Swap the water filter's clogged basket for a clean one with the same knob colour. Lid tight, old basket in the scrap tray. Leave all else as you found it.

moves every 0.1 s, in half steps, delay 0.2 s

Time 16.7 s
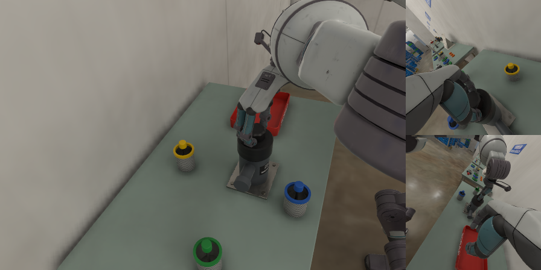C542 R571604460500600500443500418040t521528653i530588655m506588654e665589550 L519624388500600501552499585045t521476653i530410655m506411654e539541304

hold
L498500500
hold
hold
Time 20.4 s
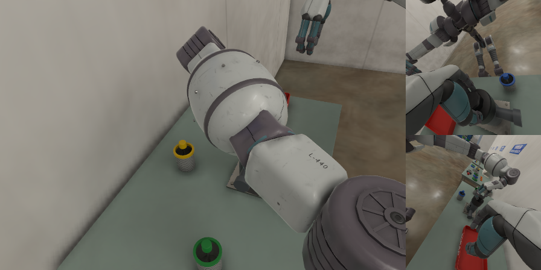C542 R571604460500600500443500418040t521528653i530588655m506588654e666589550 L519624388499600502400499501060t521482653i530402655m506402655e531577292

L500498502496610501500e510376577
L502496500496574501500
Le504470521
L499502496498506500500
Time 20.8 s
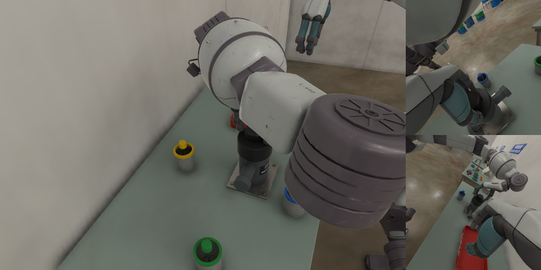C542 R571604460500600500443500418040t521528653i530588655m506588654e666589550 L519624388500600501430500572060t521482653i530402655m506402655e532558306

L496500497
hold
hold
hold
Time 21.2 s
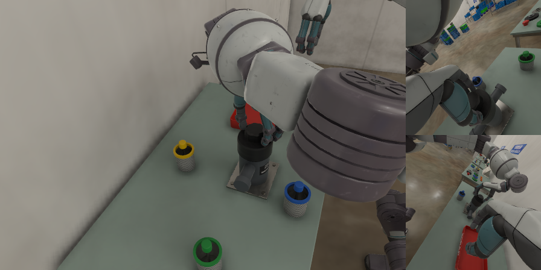C542 R571604460500600500443500418040t521528653i530588655m506588654e666589550 L519624388500600500435500576060t521482653i530402655m506402655e532557307

L500500500
L500500500
hold
hold
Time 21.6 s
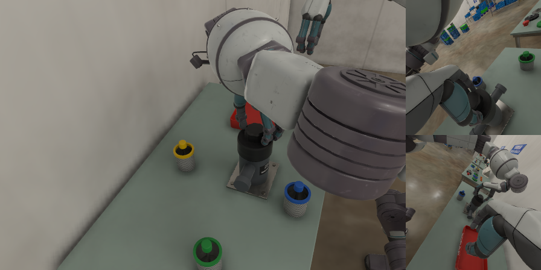C542 R571604460500600500443500418040t521528653i530588655m506588654e666589550 L519624388500600500435500576060t521482653i530402655m506402655e532557307

L502500500500498500500t500497500i500504500m500504500e504488501
L500500500500496500500t500495500i500506500m500506500e506482503
L500500500500496500500t500495500m500506500e506482503
L500500500500496500500t500495500i500506500m500506500e505480505
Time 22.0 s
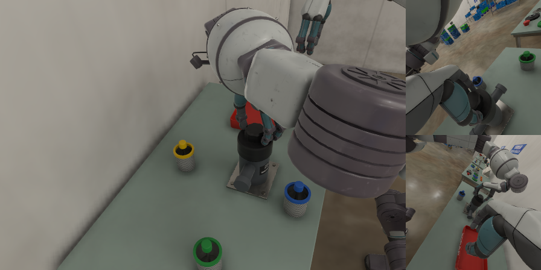C542 R571604460500600500443500418040t521528653i530588655m506588654e666589550 L519624388500600500434500575054t522480654i530405655m506406655e533555307

L500500500500494500500t500501500i500502500m500506500e504486503
L500500500500490500500t500500499m500501500e502494498
L500502500500472500500t501489498i500508498m500503498e502502490
L500500500500450500500t502478496i500514497m500506497
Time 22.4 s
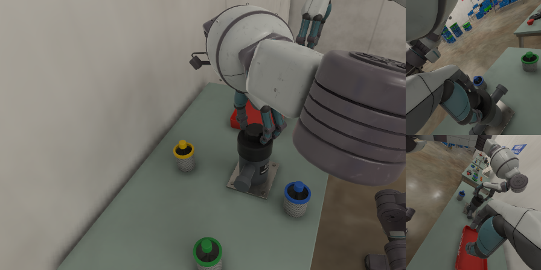C542 R571604460500600500443500418040t521528653i530588655m506588654e666589550 L519624388500600500431500572050t521479653i530408655m506410655e533552307

L500500500500420500500t503472494i499518496m500509497
L500500500502398500500
L502500498502388500500t503473494i499519496m500510498e519508416
L502500498502386500500e524520401
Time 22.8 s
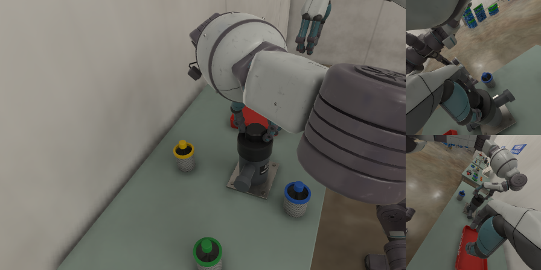C542 R571604460500600500443500418040t521528653i530588655m506588654e666589550 L519624388500600499404500528045t521476653i530409655m506411654e534555299

L504500501502384500500e528538389
L502500500502384500500
L502500500502384500500e550506391
L502500500502386500500e561480397
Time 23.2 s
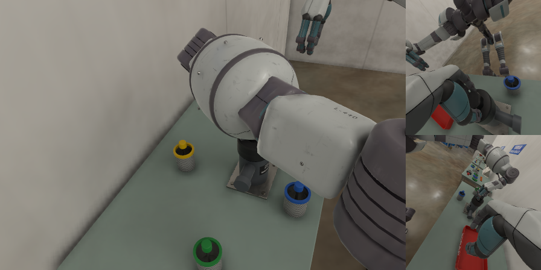C542 R571604460500600500443500418040t521528653i530588655m506588654e666589550 L519624388500600499415499448045t521477653i530411655m506412654e540559279

L504500501504394503500
L504502501504404503500e561456432
L502502500502416502500
L502500500502430502500
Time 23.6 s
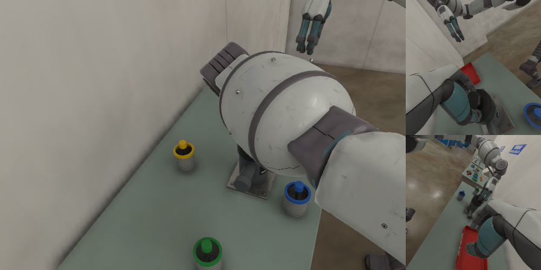C542 R571604460500600500443500418040t521528653i530588655m506588654e666589550 L520624388500600499475500403045t520477653i530411655m506412654e552553262

L504500501502442502500t506472494i499517496e538440491
L504502501500446502500
L504502501498446502500e526448505
L504502501498446502500e514478499
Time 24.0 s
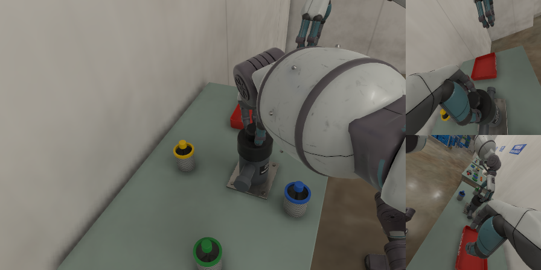C542 R571604460500600500443500418040t521528653i530588655m506588654e666589550 L519624388501600500520500402045t520477653i530411655m506412654e560541259

L504502501500446502500e504498499
L504502501500446502500e498502502
L504502503498444502500e487514504
L504502503498438502500e476526510
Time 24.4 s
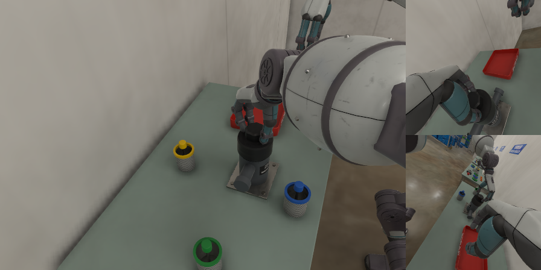C542 R571604460500600500443500418040t521528653i530588655m506588654e666589550 L519624388501600501556500417045t520477653i530411655m506412655e562539259

L504502503498430502500e464538520
L502502502498424502500e453540534
L502502502498412502500e439546558
L502500502498398502500e433526587
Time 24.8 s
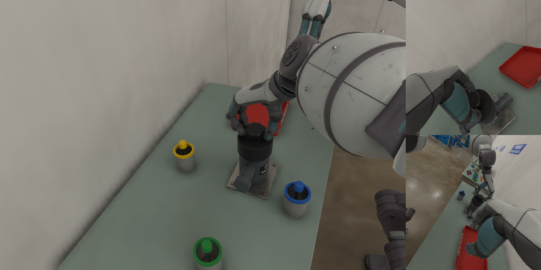C542 R571604460500600500443500418040t521528653i530588655m506588654e666589550 L519624388501600501588500453045t520477653i530411655m506412655e555546262

L502500502496390501500
L501500504496386501500e448468631
L501500504496386501500e457466633
L502500502496386499500e472460631
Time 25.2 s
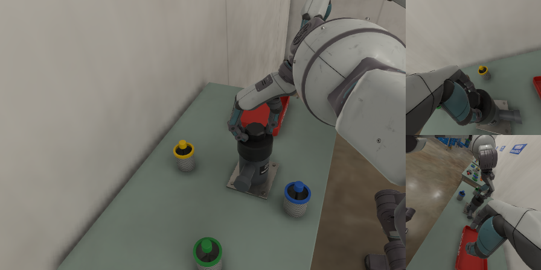C542 R571604460500600500443500418040t521528653i530588655m506588654e666589550 L519624388500600502596499528045t521477653i530410655m506412654e544547281

L500500502494384499500e477470614
L502500502494390499500e486474599
L500500502496426499500
L500500502e500486531
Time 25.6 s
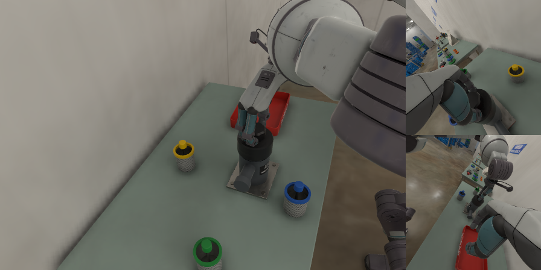C542 R571604460500600500443500418040t521528653i530588655m506588654e666589550 L519624388500600501546499589045t521476653i530410655m506411655e539541303

L500500502498494500500e500494512
hold
L500500502
Lt504478496i499515497m500507498
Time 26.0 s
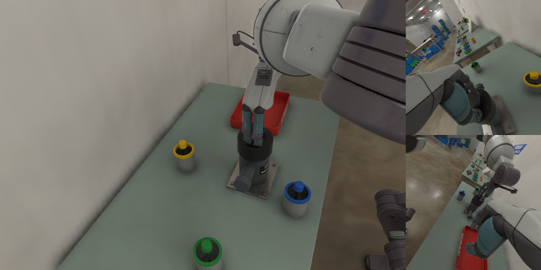C542 R571604460500600500443500418040t521528653i530588655m506588654e666589550 L519624388500600500533500594045t521476653i530410655m506411655e539539307

L500500502500504500500t502491499i500506499m500503499
Lt500501500i500499500m501500500
L500500502500506500500m500499500
L500498502498512500500t500501500
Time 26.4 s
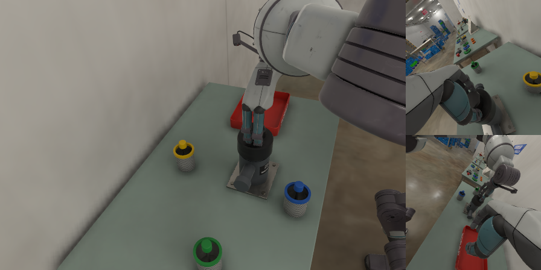C542 R571604460500600500443500418040t521528653i530588655m506588654e666589550 L519623388500600500534500594047t522477653i530408655m505411655e539539306

L500498502500528500500i500500499m500499500
L500498502500548500500t500502500i500498500m500498500
L502496500500578500500t500505500i500495500m501492500e516496444
L502496500500600498500i500495500m501492499
